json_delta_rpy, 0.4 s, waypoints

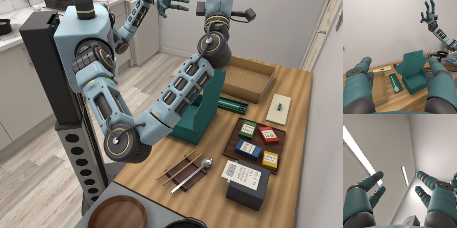R 441 -233 613, 28 78 56, 12 55 -83, 66, tips 19 -41 131, 19 41 131, -19 41 131, -19 -41 131. L 420 228 405, 46 -88 -7, -89 -46 -4, 112, tips 19 66 131, 19 -66 131, -19 -66 131, -19 66 131. Base. Camera 183 -888 730, 14 75 -65, 98 -19 0

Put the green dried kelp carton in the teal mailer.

{"right": {"position": {"x": -8.9, "y": 0.0, "z": -57.9}, "rotation": {"roll": -47.1, "pitch": -30.5, "yaw": 10.7}, "thumb": {"thumb_x": 0.0, "thumb_y": -0.2, "thumb_z": 0.0}, "index": {"index_x": 0.0, "index_y": 0.2, "index_z": 0.0}, "middle": {"middle_x": 0.0, "middle_y": 0.1, "middle_z": 0.0}, "ring": {"ring_x": 0.0, "ring_y": -0.2, "ring_z": 0.0}}, "left": {"position": {"x": -0.9, "y": -0.7, "z": 0.4}, "rotation": {"roll": 0.0, "pitch": -0.2, "yaw": -0.1}}, "base": {"forward": -0.1, "left": 0.1, "turn_left": 0.0}}
